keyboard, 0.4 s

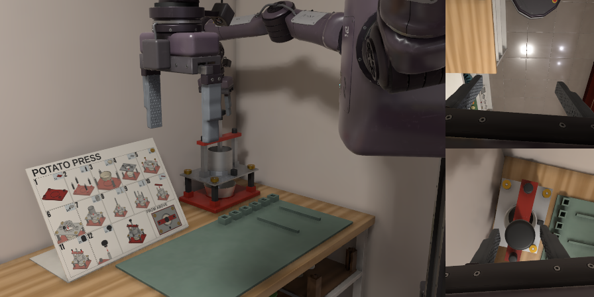R -15 294 1585, 11 97 21, 90 0 -44, 60. L -58 132 613, 0 100 0, 68 0 -73, 110. Base. Camera 615, 0 26 97, 100 1 0

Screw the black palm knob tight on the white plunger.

R> a2 r17 s4 z10
